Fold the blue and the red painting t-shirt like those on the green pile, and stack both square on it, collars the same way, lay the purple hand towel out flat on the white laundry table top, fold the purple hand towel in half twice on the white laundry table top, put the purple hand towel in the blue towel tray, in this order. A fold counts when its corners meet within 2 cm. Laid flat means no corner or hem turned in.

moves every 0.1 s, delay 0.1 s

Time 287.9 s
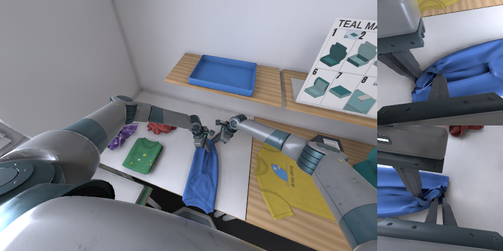C552 R540701369465593512532500595013e606606295 L533702353539591488469501405000e432601346 E518552

R499503498
R500502498
R504501498
R508501497
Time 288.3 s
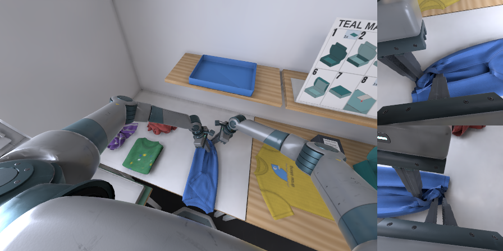C552 R539701369465593511531500595013e606606295 L533702353540591488469501405000e432601346 E518552

R511500496
R513500496
R513500496
R513500496
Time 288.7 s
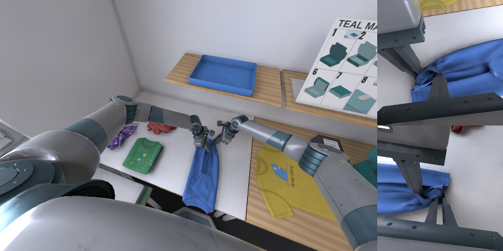C552 R543702368465593511531500595013e608606294 L533702353540591488469501405000e432601346 E518552

R513500495
R513500495
R512500495
R512500496
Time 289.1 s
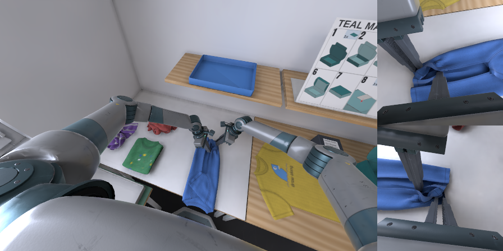C552 R547702367465593511531500595013e611606292 L533702353540591488469501405000e432601346 E518552

R512500496e506497497
R512499496
R512499495
R511499495
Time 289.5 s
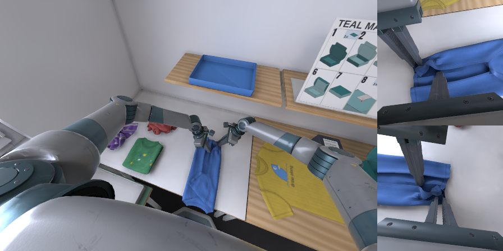C552 R551702366465593511531500595013e613605291 L533702353540591488469501405000e432601346 E518552

R509499497
hold
R501499499
hold
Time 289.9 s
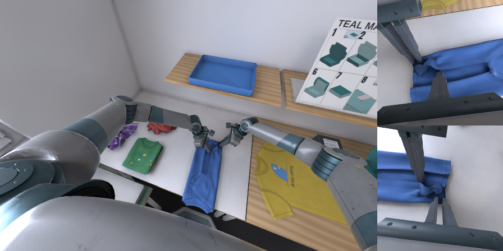C552 R554702365465593511531500595013e615605289 L533702353539591488469501405000e432601346 E518552

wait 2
R500500499501500502500 L498495500499499502500
R500501499502500504500 L497490500499497503500
R501501499502501505500 L496486501498495503500e501489506
R500500499502501505500 L496484500498494504500
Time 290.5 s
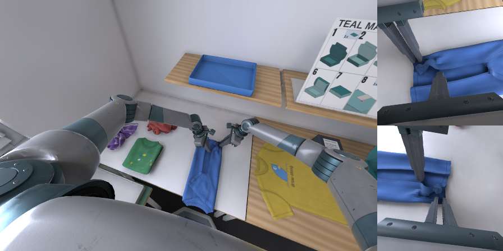C552 R554702365463592512531500595014e616605288 L533700353538592487470499404000e432600347 E518552

R500500499502500505500 L496486500498493504500
R500500499502500505500 L498488500498493503500
R501500499502500505500 L499491500497491503500
R500500498502500505500 L500491500496490502510
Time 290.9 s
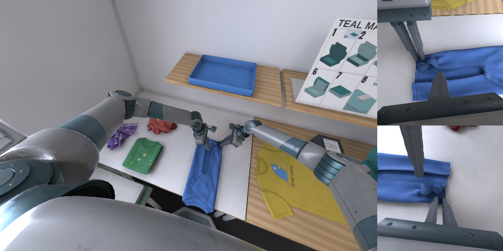C552 R554702366457589514531500595014e617607286 L531696353535593488478496402000e432596349 E518552

R500500498502500505500 L501490500496488502507
R500500498502500505500 L500490500495487502506
R500500499502500505500 L500490501495486503500
R500500499502500505500 L500491502495484503505
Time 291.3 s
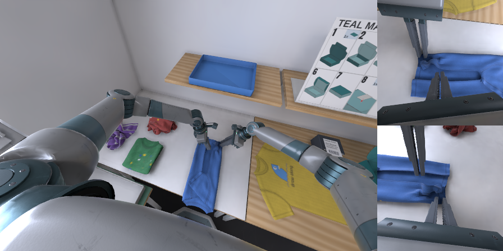C552 R554701365452586516531500595013e618609283 L532693353535593488492490401006e431595349 E518552

R500500498502500505500 L501491503494483503500
R500500498502500505500 L502491503494482503500
R500500499502500505500 L502492504493481503500
R500500499502501505500 L502493504493479504505
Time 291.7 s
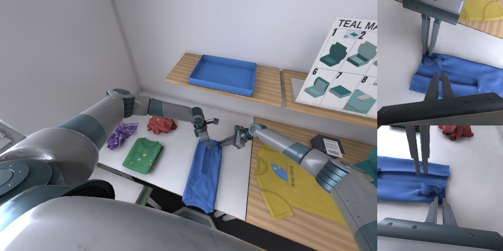C552 R554701365447583518531500595013e619611281 L532690355534594489513484402009e431595349 E518552

R500500498502501506500 L502495505493478504500e506499501
R500500498502500505500 L502496505493478504503e507499501
L502498505493478504500e507500500
R500500499 L503499504493478504500e508502500
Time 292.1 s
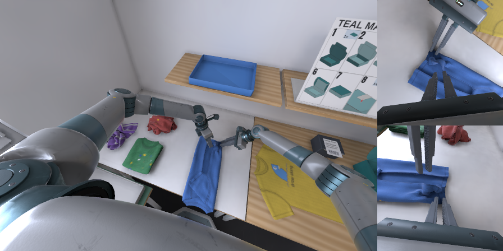C552 R554701365442579520532500595013e619613279 L533689357532594489537477410017e433595349 E518552

R500500499500500501500 L504500503494478504500
L505500503494478504504
L506500503494479504500
L507500503495480504500
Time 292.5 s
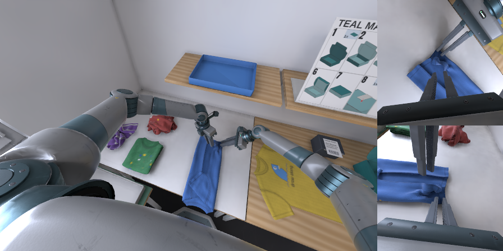C552 R554701365441578520532500595013e619614278 L534689358530595490560473425021e435595349 E518552

L508500503495481503500
L507500502496482503503
L507501502496483503500
L507501501496485503500
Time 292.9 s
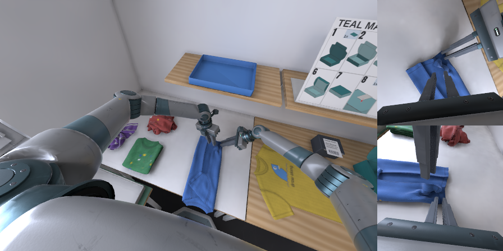C552 R554701365441578520532500595013e619614278 L537689359529595491576472442024e438597349 E518552

L507501501496487503500
L506501501497488502500
L505501500497489502500
L505501500498490502503
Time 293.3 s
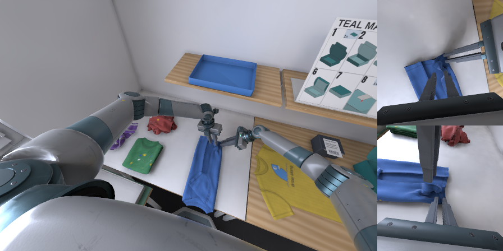C552 R554701365441578520532500595013e619614278 L539690360527596491585472456024e442598349 E518552

L504501500498491502500
L504501501498492501500e509499500
L503501500498493501500
L503500500499495501500
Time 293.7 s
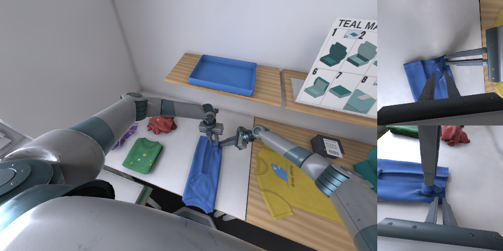C552 R554701365441578520532500595013e619614278 L541691360526596491590472466027e444599348 E518552

L502500499499496501500
hold
hold
hold
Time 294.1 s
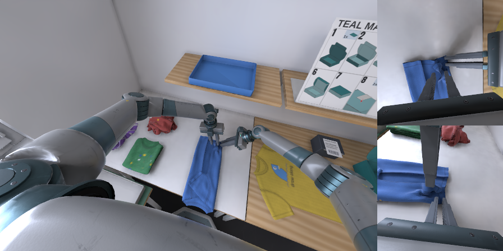C552 R554701365441578520532500595013e619614278 L541691360526596491592473470027e445598348 E518552

hold
hold
L499499500
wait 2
L500501500
L501503500
L503506500
L504508500
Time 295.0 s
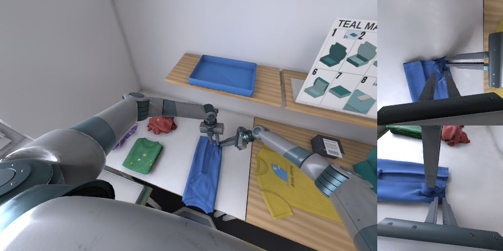C552 R554701365441578520532500595013e619614278 L542692361526596491591473470027e446599348 E518552

L504510500501500499500
L504512501
L503513500
L503512500
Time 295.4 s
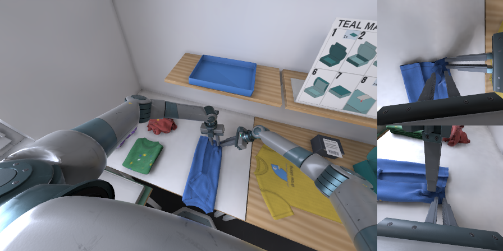C552 R554701365441578520532500595013e619614278 L543695361526596491591472470027e448601347 E518552

L502510500
L501507500
hold
hold
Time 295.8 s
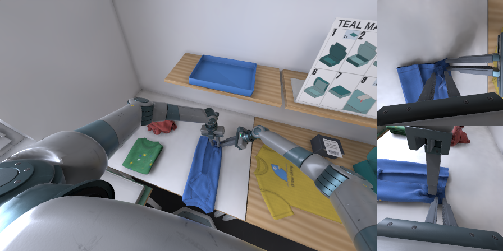C552 R554701365441578520532500595013e619614278 L544699362526596492591472470027e449603346 E518552

hold
L499499499500500500490
L499499499500500500490
L499499499500500500492
L500499500500500500491
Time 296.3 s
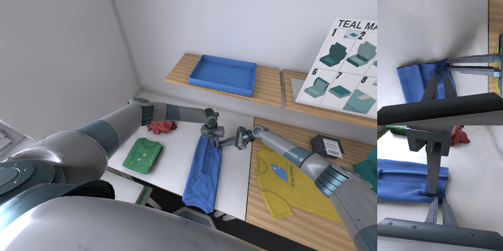C552 R554701365441578520532500595013e619614278 L544699362526596492591472470017e450603346 E518552

L500499500500500500495
hold
L499499499
hold
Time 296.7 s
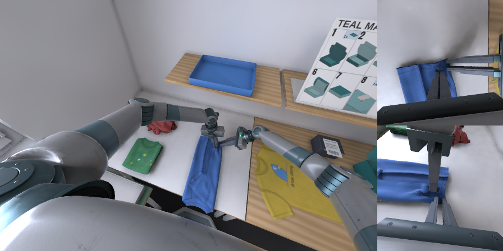C552 R554701365441578520532500595013e619614278 L544699362526596491591472470002e450603346 E518552

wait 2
L499498500
L499497501
L498496503
L497496504
L496496505
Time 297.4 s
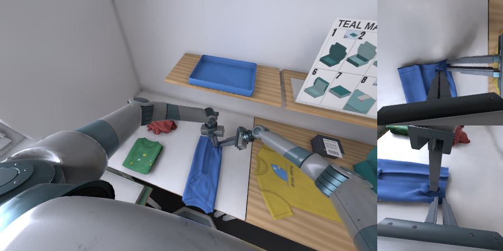C552 R554701365441578520532500595013e619614278 L544699362526596491591472470002e449603346 E518552

L496496506
L495497508500501500500
L495499508
L494501508
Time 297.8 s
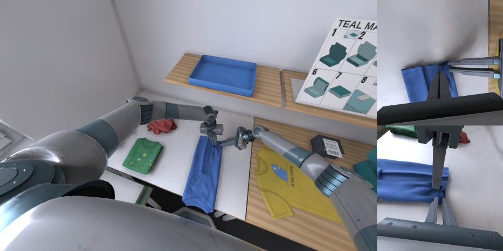C552 R554701365441578520532500595013e619614278 L542698365526596491591472469002e449602346 E518552

L495502507
L495503506
L496503505
L496503504
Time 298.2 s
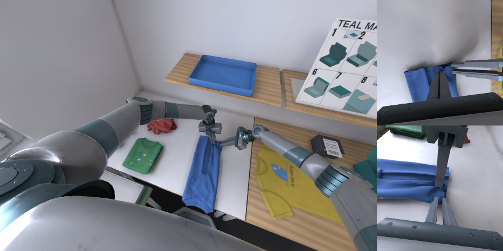C552 R554701365441578520532500595013e619614278 L541699367526596491591472469002e448602346 E518552

hold
L498501501
hold
hold
